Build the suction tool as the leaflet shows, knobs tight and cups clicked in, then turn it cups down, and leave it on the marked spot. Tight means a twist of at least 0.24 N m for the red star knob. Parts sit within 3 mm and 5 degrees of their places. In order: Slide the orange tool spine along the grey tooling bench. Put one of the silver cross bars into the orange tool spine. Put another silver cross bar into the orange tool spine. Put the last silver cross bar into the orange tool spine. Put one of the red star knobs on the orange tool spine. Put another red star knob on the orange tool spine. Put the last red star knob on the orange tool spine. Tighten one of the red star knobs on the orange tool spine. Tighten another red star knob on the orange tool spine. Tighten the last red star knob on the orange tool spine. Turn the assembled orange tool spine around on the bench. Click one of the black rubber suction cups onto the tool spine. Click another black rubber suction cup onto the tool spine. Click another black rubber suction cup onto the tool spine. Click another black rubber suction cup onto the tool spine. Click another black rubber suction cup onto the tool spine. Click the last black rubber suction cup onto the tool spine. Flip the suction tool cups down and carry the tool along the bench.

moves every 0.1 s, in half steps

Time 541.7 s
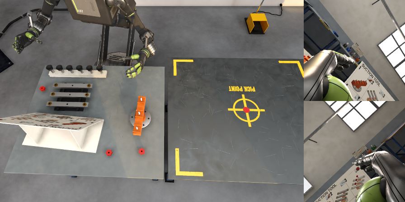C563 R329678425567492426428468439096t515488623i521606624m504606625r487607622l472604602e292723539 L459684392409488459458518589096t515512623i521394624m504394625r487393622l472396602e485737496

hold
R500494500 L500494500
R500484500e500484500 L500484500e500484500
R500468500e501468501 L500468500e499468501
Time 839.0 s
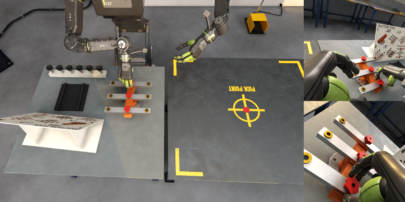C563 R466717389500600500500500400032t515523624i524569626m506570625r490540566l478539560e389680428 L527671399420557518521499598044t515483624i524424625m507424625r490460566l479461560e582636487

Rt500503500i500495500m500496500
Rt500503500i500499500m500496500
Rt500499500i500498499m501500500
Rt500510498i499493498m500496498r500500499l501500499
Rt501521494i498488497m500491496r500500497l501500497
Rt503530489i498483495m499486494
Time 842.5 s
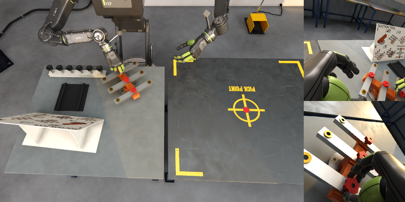C563 R446717411499600500562500421025t517527624i525566625m506566624r490543556l478541551e355675436 L527671399420557518521499598044t515483624i524424625m507424625r490460566l479461560e582636487

R460498478501464499500
R460498475501464499500
R463498472500464500500
R466498472500464500500t499529489m500488495
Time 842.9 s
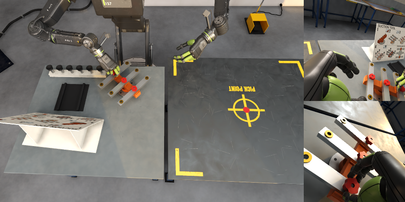C563 R440717407500600501579501438025t518526624i525566625m506566624r490543556l478541551e345667439 L527671399420557518521499598044t515483624i524424625m507424625r490460566l479461560e582636487

R469496469500464500500e477460500
R469496466500464500500e484462496
R472496463499464499500e496472493
R474496463499462499500
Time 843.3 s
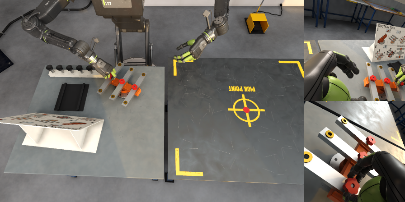C563 R434717399500600500594501465025t518526624i525566625m506566624r490543556l478541551e342660439 L527671399420557518521499598044t515483624i524424625m507424625r490460566l479461560e582636487

R479496462500462500500
R481496462500464500500
R486494463499466499500
R490494468500470497500t498529489
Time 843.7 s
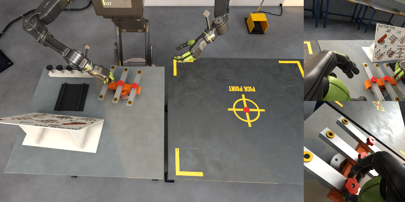C563 R430717391500600500599500490025t518526624i525566625m506566624r490543556l478541551e345659436 L527671399420557518521499598044t515483624i524424625m507424625r490460566l479461560e582636487

R493494476500478497500
R496494484500484500500
R497494492
hold
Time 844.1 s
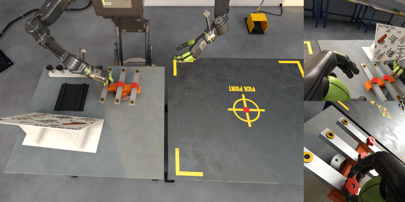C563 R429718388500600501600500499024t517526624i525566625m506566624r490543556l478541551e348660434 L527671399420557518521499598044t515483624i524424625m507424625r490460566l479461560e582636488

R499494499499498499500
hold
Rt497529489m500488496
R499498501
